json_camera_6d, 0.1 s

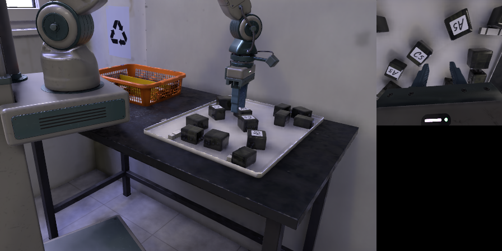R 149 -58 900, -3 93 38, -49 32 -81, 45. Base. Camera 379, 3 -92 -38
{"arm": {"position": [0.149, -0.058, 0.900], "rotation": [0.870, 0.207, -0.448, -0.493, 0.317, -0.810], "gripper": 0.045}, "base": [0.000, 0.000, 0.000]}

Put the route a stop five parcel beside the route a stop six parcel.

{"arm": {"position": [0.178, -0.028, 0.850], "rotation": [0.958, 0.124, -0.257, -0.285, 0.362, -0.888], "gripper": 0.045}, "base": [0.000, 0.000, 0.000]}
